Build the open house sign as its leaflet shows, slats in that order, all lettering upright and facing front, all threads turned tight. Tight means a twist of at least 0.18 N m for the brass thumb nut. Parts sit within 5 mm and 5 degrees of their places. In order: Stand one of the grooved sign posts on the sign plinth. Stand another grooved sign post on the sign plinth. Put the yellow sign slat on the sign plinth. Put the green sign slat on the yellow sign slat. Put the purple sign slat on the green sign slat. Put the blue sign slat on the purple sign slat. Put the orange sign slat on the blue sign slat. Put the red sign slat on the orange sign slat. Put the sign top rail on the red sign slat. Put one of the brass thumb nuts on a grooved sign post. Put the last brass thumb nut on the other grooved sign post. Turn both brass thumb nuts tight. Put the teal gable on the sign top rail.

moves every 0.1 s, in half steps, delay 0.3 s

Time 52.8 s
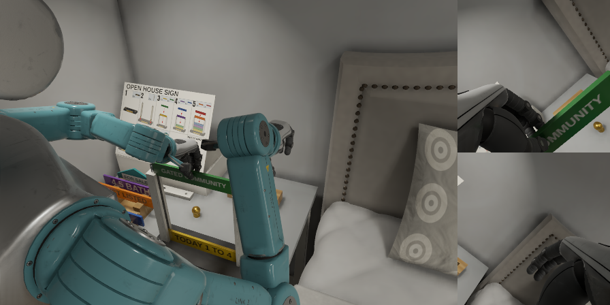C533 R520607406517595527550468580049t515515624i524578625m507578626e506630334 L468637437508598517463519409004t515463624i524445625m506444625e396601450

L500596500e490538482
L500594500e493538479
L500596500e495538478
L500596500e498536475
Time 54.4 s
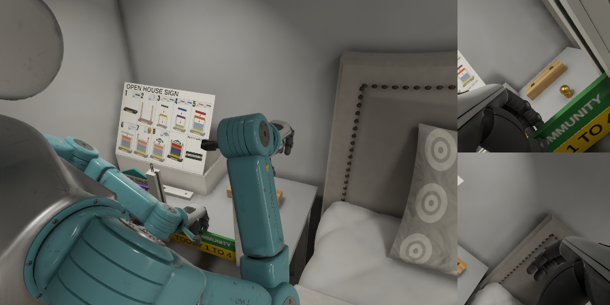C533 R520607406517595527550468580049t515515624i524578625m507578626e506630334 L468692437507598517462519409008t514465624i525443625m506442625e394621437

hold
Lm500499500
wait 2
L500454500
L500406500i499499500e494464533
L501384502e497454538
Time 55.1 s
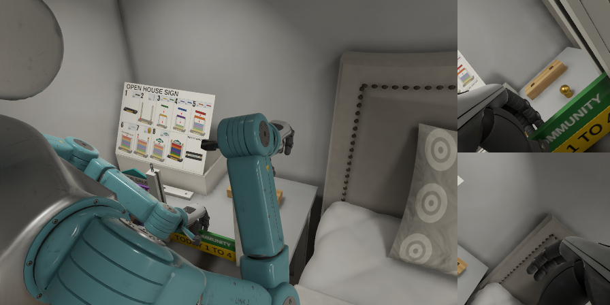C533 R520607406517595527550468580049t515515624i524578625m507578626e506630334 L467692437507598517462519409012t515467624i524440625m506440625e394621437

L500386500e501456532
L500384500e504456529
L499384503e506456526
L497386508e505454526
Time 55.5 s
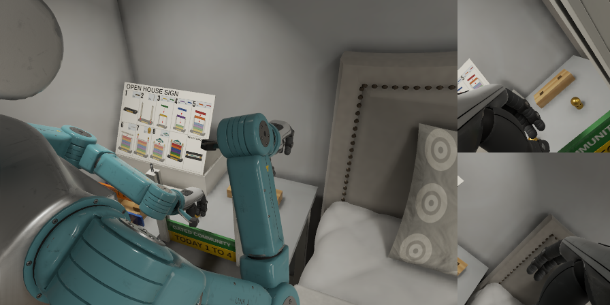C533 R520607406517595527550468580049t515515624i524578625m507578626e506630334 L468673438508598517463519409012t515467624i523439625m506440625e393615442

L488392518e495452528
L471408540e468450533
L455426563e439452535
L441446577502500499500e415458530
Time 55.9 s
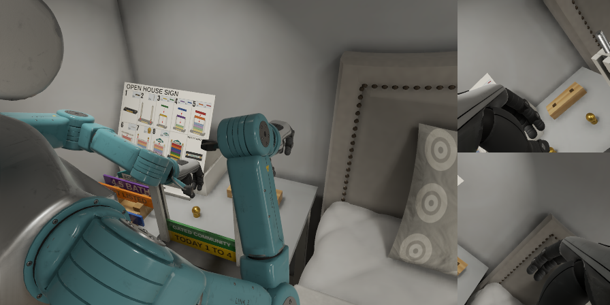C533 R520607406517595527550468580049t515515624i524578625m507578626e506630334 L467649439508598517462519409012t515467624i523439625m506440625e393606448

L436464584504500498500e401462522
L432484585504500498500e393466513
L427500585504502498500
L424524578506502498500
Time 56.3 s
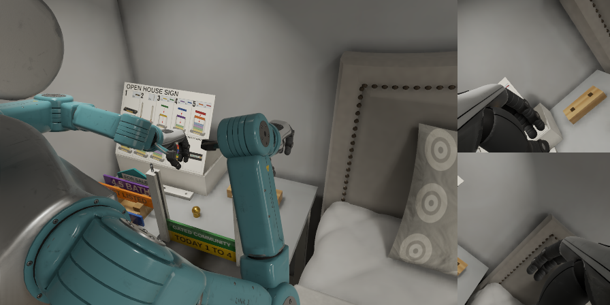C533 R520607406517595527550468580049t515515624i524578625m507578626e506630334 L455634454508598519462520410012t515467624i523439625m506440625e376594456

L424542571507502497500
L427558563507502497500
L428566561507502497500
L429570558507500497500
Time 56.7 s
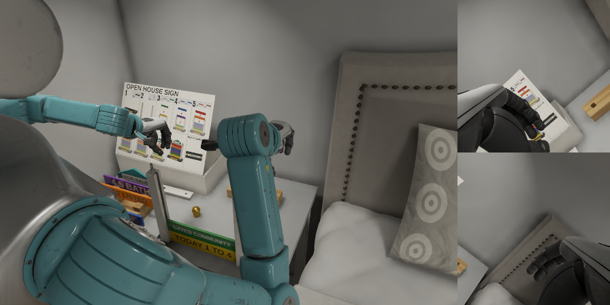C533 R520607406517595527550468580049t515515624i524578625m507578626e506630334 L441637469510597521462524411012t515467624i523439625m506440625e359590456

L429568558509500496500e448492479
L429568558509502496500
L429568558507502497500
L428570556507502497500
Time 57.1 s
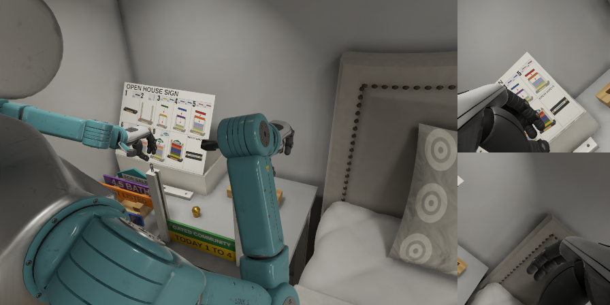C533 R520607406517595527550468580049t515515624i524578625m507578626e506630334 L424652484512595527461530413012t515467624i523439625m506440625e339590449

L428568556507502497500
L431568557507502497500
L433568557507502497500
L443572546507502497500
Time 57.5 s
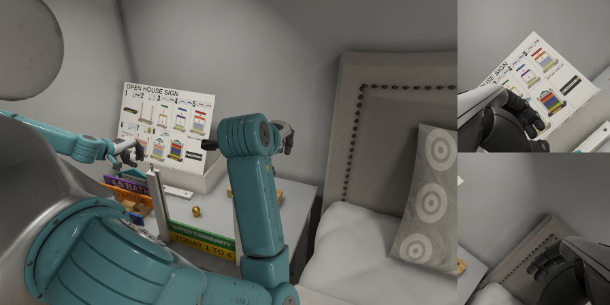C533 R520607406517595527550468580049t515515624i524578625m507578626e506630334 L409667496515593532460536415012t515467624i523439625m506440625e333590445

L459576532
L479576517e530546498
L493570505502500499500e534544499
L500544500
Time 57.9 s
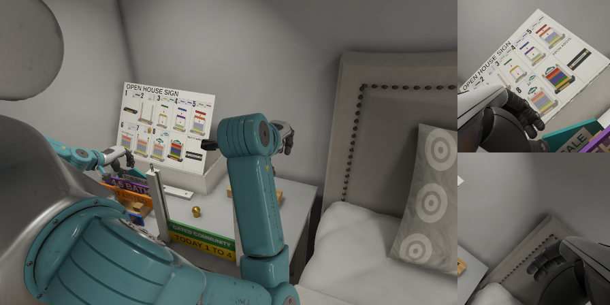C533 R520607406517595527550468580049t515515624i524578625m507578626e506630334 L398680505517592536460540417012t515467624i523439625m506440625e333595444

L499516498
hold
hold
hold
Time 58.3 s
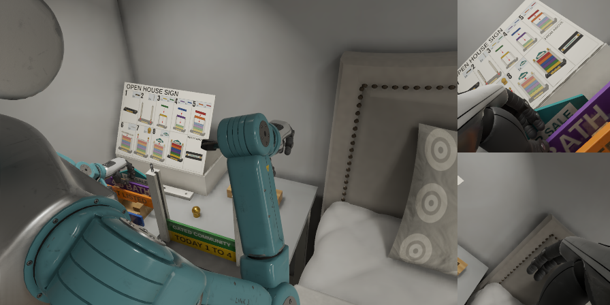C533 R520607406517595527550468580049t515515624i524578625m507578626e506630334 L397692507517591537460541418012t515467624i523439625m506440625e339603443

hold
hold
L501500502
hold
L501500502
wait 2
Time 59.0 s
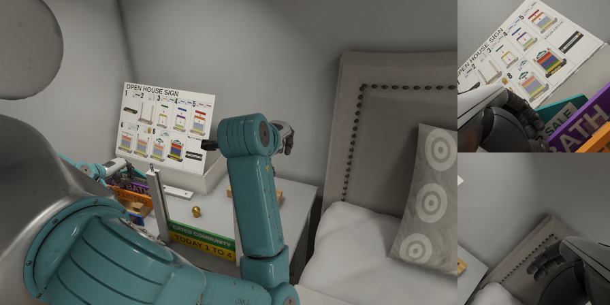C533 R520607406517595527550468580049t515515624i524578625m507578626e506630334 L396692507517591537460541418012t515467624i523439625m506440625e339603443

L500508500
L499518498
L501524497
L499524498500498500500
hold
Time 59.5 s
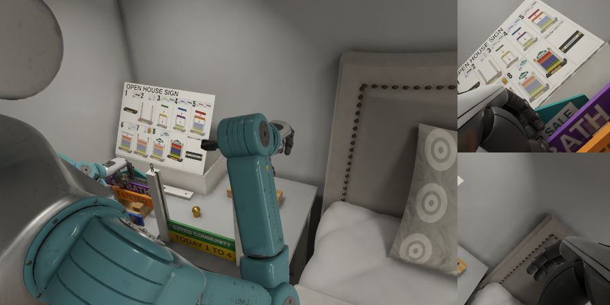C533 R520607406517595527550468580049t515515624i524578625m507578626e506630334 L397693507517591537460541418012t515467624i523439625m506440625e340605443

L500504500
hold
Lt500496500i500504500m500505500
hold
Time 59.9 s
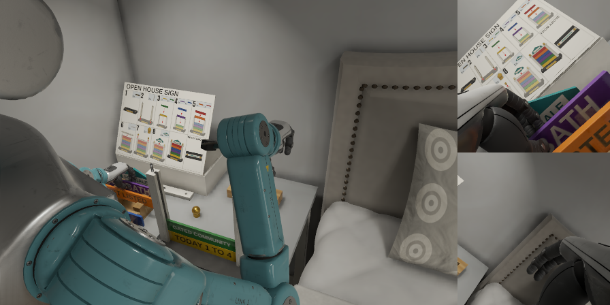C533 R520607406517595527550468580049t515515624i524578625m507578626e506630334 L397696507517591537461541418012t515467624i523439625m506440625e341607442

Li500505500
Lt500501500i500505500m501500500
Li500503500m500499500
Lt501494498i500502499m500503498
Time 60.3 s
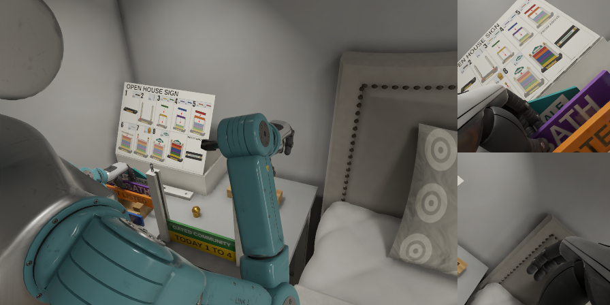C533 R520607406517595527550468580049t515515624i524578625m507578626e506630334 L397696507517591537461541418007t515465624i523442625m506443626e341607442

Lt501487496i499503498m499506497
Lt502484495i499505498m500508497
L500488500i499506498
L500464500
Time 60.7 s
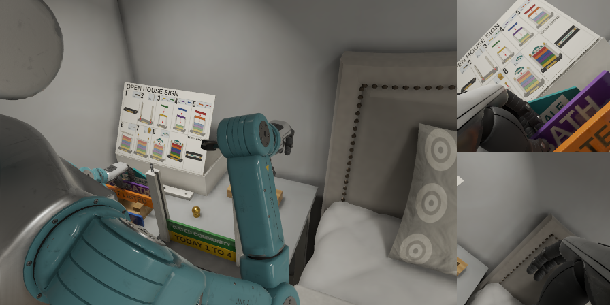C533 R520607406517595527550468580049t515515624i524578625m507578626e506630334 L397696507517591537461541418006t515465624i524444626m506443625e341607442

L499436503
L501416502m499506497
L500428500
L500462500
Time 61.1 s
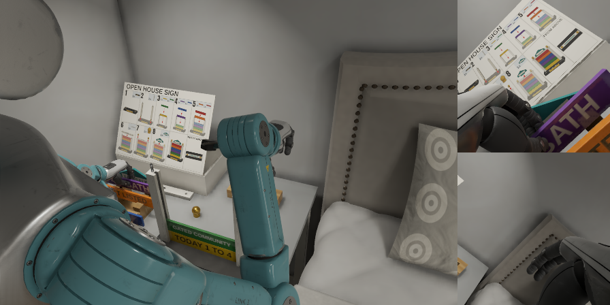C533 R520607406517595527550468580049t515515624i524578625m507578626e506630334 L397689507517591537461541418004t516463624i524444625m507445625e338602443

hold
hold
hold
hold
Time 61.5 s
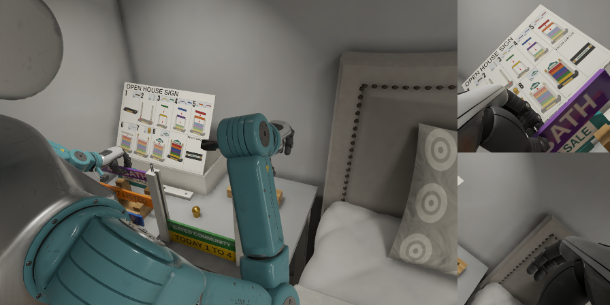C533 R520607406517595527550468580049t515515624i524578625m507578626e506630334 L396680507517591537461541418004t516463624i524444625m507445625e333596443

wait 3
L527472478498500501500
L556444457496502502500
L570430449494502502500e501468513
L569430451495502504500
L569432451495502504500
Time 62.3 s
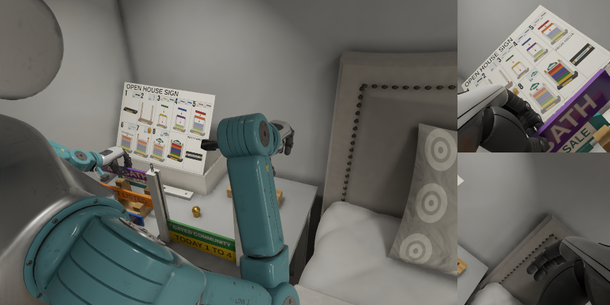C533 R520607406517595527550468580049t515515624i524578625m507578626e506630334 L399678505517592537461540417004t516463624i524444625m506445625e333595443

L568432450493502503500
L570430449493502503500
L570430451494502502500
L569432451494500502500
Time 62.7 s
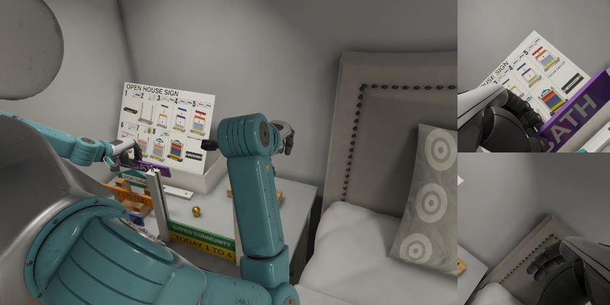C533 R520607406517595527550468580049t515515624i524578625m507578626e506630334 L415662493515593533459536416004t516463624i524444625m506445625e335589446

L569432451494500502500e550496525
L570432449494502502500t500487496
L570430449495502504500
L569430451495502504500
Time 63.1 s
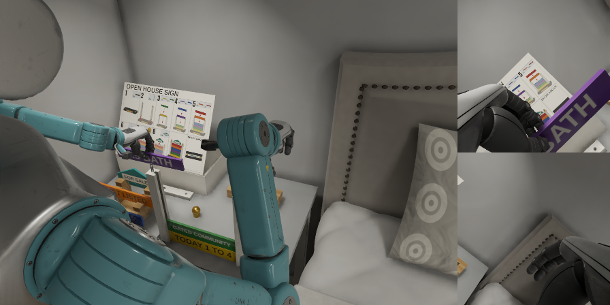C533 R520607406517595527550468580049t515515624i524578625m507578626e506630334 L427649484514595529458532415004t516463624i524444625m506445625e340589449

L569432451494502502500
L568436445494502502500e587490520
L568440439494500502500e592486518
L563454428496500502500e599492508
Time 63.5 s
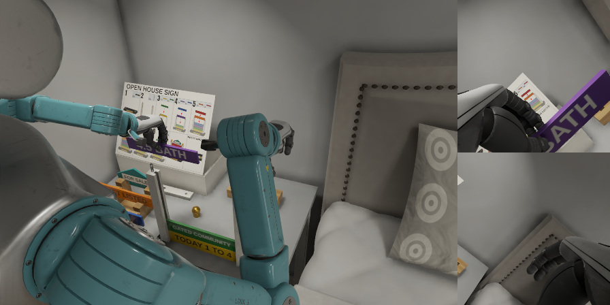C533 R520607406517595527550468580049t515515624i524578625m507578626e506630334 L442634473512596525456528415004t515463624i524444625m506445625e353589455

L559470419e602498500
L552490408
L545504405499500503500
L535520418
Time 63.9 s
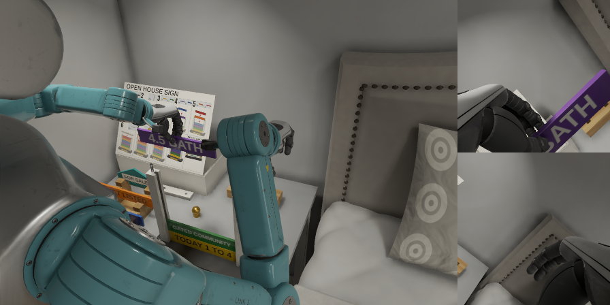C533 R520607406517595527550468580049t515515624i524578625m507578626e506630334 L457622458511597521455524414004t515463624i524444625m506445625e378587458

L526530439500500500500
L514522466
hold
hold
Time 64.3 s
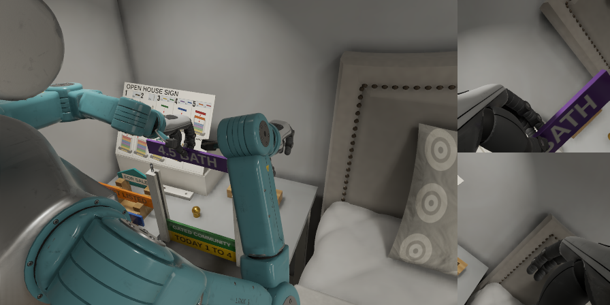C533 R520607406517595527550468580049t515515624i524578625m507578626e506630335 L466622441510597521455523414004t515463624i524444625m506445625e392590455

hold
L501512502494500502500
L502522504491498504500
L502518504e496504500
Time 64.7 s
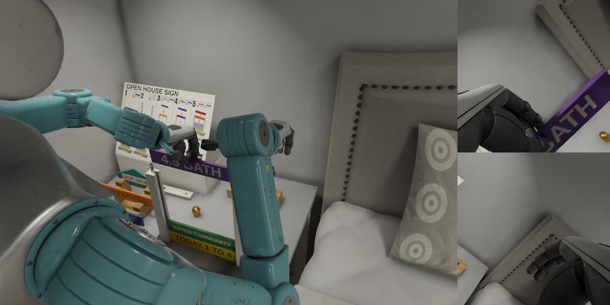C533 R520607406517595527550468580049t515515624i524578625m507578626e506630334 L467625437510597521455523414004t515463624i524444625m506445625e396593453

Le498498501
hold
hold
L500518500
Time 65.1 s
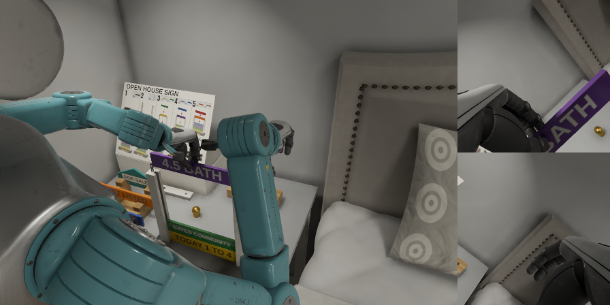C533 R520607406517595527550468580049t515515624i524578625m507578626e506630334 L468628437508598517455519413004t515463624i524444625m506445625e396594453

L500534500
L500536500
L500528500
hold
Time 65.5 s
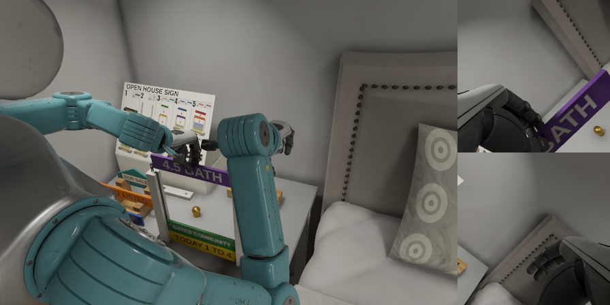C533 R520607406517595527550468580049t515515624i524578625m507578626e506630334 L468631437508598517455519413004t515463624i524444625m506445625e395594453

L500504500
hold
Li498506497m500504498
hold
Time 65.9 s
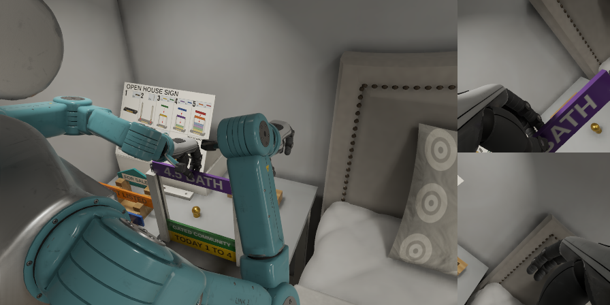C533 R520607406517595527550468580049t515515624i524578625m507578626e506630334 L468636437508598517455519413004t515463624i524444625m506445625e394597452

L500520500
L500558500e491520495
L500586500e489532489
L501594502e489538485
L500596500e490540482
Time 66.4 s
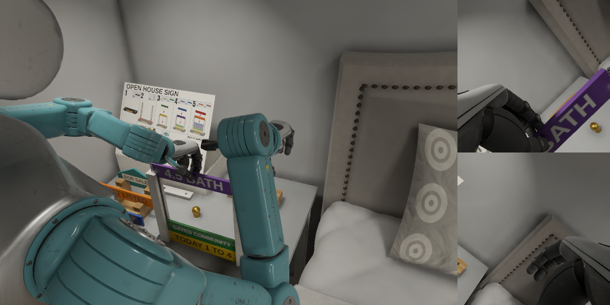C533 R520607406517595527550468580049t515515624i524578625m507578626e506630334 L468641437508598517455519413004t515463624i523444625m507445625e394599451

L500594500e492538482
L500594500e494538481
L500594500e498538479
L500582500e498532479
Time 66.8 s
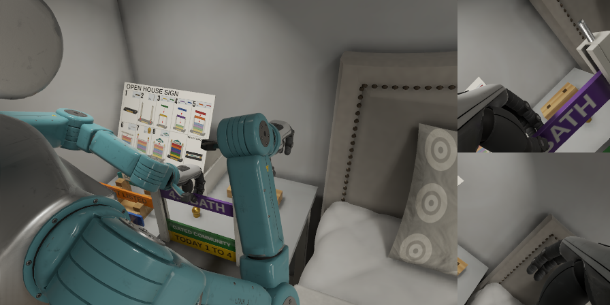C533 R520607406517595527550468580049t515515624i524578625m507578626e506630334 L468661438508598517455519413004t515463624i523444625m507445625e392607447

L500558500e499522483
L499534498t500493498i500503499m499502499e501512491
L500514500t500501500i500501500m500501500
Li500499500m500499500
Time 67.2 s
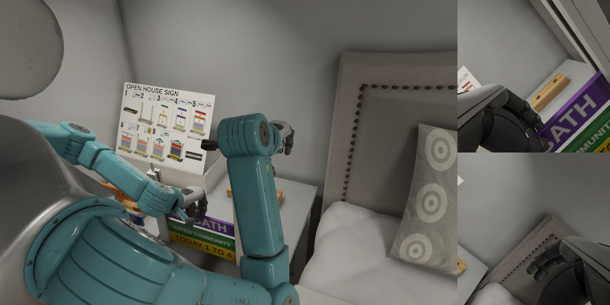C533 R520607406517595527550468580049t515515624i524578625m507578626e506630334 L468678438508598517455519413004t515463624i523444625m507445625e392614443

L500502500t500502500i500498500m500498500
Lt500502500i500497500m500497500
hold
hold
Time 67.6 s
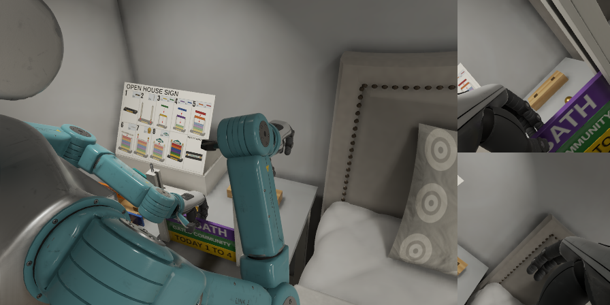C533 R520607406517595527550468580049t515515624i524578625m507578626e506630334 L468680438508598517455519413006t515465624i523443625m507444625e392615443

Lm500498500
Li500499500
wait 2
L500452500i500499500
L500406500
L500384500e498452531
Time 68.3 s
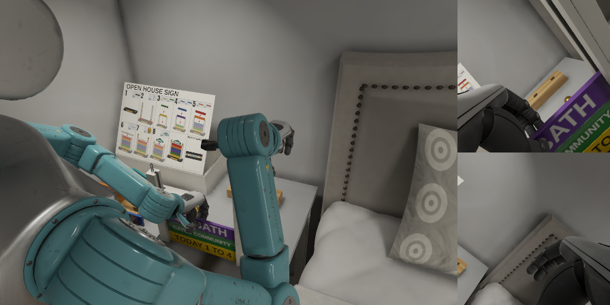C533 R520607406517595527550468580049t515515624i524578625m507578626e506630334 L468680438508598517455519413012t515467624i523440625m507440625e392615443

L498386501e504450529
L496388510e499448529
L490398522e488450529
L475432554498500501500e458458529
